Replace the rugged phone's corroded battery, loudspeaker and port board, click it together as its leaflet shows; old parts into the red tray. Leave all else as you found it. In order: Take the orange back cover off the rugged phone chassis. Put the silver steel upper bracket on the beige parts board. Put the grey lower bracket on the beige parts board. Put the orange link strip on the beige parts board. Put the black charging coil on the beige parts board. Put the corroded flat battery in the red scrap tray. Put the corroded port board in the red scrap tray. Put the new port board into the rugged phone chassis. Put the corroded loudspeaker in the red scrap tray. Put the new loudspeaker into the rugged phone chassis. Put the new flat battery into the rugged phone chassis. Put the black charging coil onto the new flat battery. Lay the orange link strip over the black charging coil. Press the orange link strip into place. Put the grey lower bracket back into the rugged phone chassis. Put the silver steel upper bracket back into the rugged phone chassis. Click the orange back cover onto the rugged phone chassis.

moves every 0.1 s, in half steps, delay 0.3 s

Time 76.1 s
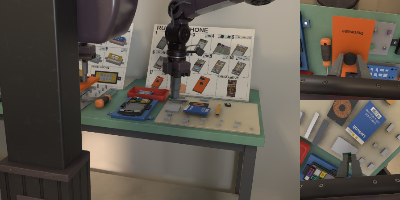C519 R523596540500600500538500408006e573501493 L441588558500600500403500525028e371501546

R401504467499548503500e438496557
R415510474501542502500e439498550
R434518478500534500500
R463524485500524500500
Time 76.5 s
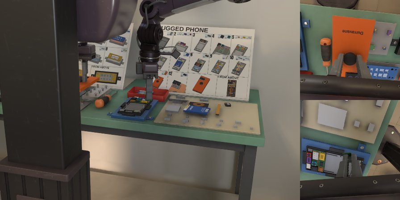C519 R501596533501600500502500400006e563501505 L441588558500600500403500525028e371501546

R488524492500514500500
R501514497
hold
hold
